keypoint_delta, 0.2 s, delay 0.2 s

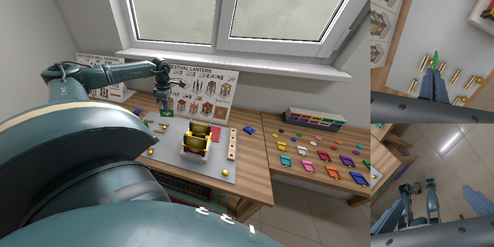R 386 147 -19, 0 100 0, 66 0 -75, 110. L -96 391 541, 0 100 0, -11 0 -99, 2. Base. Head 48 42. Camera 529, 0 67 74, 100 0 0

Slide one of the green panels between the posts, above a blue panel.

R500500500 L578436430510501506490501494 B500500500
